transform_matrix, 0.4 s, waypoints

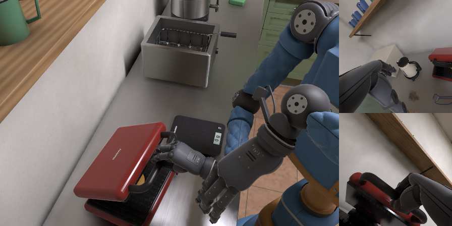R 501 -275 237, 48 -67 -57, 33 -46 82, 0, tips 17 38 123, 24 54 124, 6 50 122, -14 43 57. L 476 -17 450, 0 0 -100, -100 0 0, 96, tips 17 13 122, 29 -106 123, 6 -107 125, -18 -107 121. Camera 728 185 991, -34 -59 -73, -87 50 0
right matrix: 0.808 0.335 0.484 0.501 0.589 -0.460 -0.665 -0.275 0.000 0.823 -0.569 0.237; gripper: 0.000; thumb: 0.017 0.038 0.123; index: 0.024 0.054 0.124; middle: 0.006 0.050 0.122; ring: -0.014 0.043 0.057
left matrix: 0.001 -1.000 -0.002 0.476 -1.000 -0.001 0.002 -0.017 -0.002 0.002 -1.000 0.450; gripper: 0.096; thumb: 0.017 0.013 0.122; index: 0.029 -0.106 0.123; middle: 0.006 -0.107 0.125; ring: -0.018 -0.107 0.121

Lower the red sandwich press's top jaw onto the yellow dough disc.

right matrix: 0.806 0.369 0.463 0.476 0.592 -0.504 -0.629 -0.237 0.001 0.781 -0.624 0.157; thumb: 0.018 0.049 0.120; index: 0.024 0.047 0.122; ring: -0.013 0.042 0.056
left matrix: 0.001 -1.000 -0.001 0.475 -1.000 -0.001 0.001 -0.017 -0.001 0.001 -1.000 0.449
